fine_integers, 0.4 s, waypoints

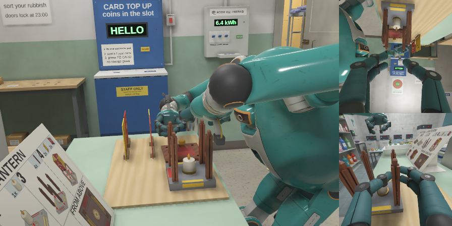R 428 67 153, 7 99 -10, 100 -7 1, 11, tips 0 -14 144, 12 14 146, -12 14 146. L 372 293 259, 2 -87 -49, 100 2 0, 31, tips 0 25 145, 12 -24 147, -12 -24 147. Base. Camera 512 952 464, -9 -96 -27, -99 10 -3
42767,6720,15260,-13392,-12557,-12177,1123,0,-1407,14394,1151,1426,14632,-1151,1425,14633,37158,29342,25942,15593,15912,-9017,3144,0,2452,14509,1151,-2414,14682,-1152,-2390,14666,0,0,0

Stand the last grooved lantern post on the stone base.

42757,6732,15025,-13418,-12580,-12152,1662,0,-1746,14450,1152,1772,14652,-1151,1772,14653,37141,29243,25901,15593,15912,-9018,3127,0,2434,14507,1151,-2422,14676,-1152,-2385,14657,-35,-11,0
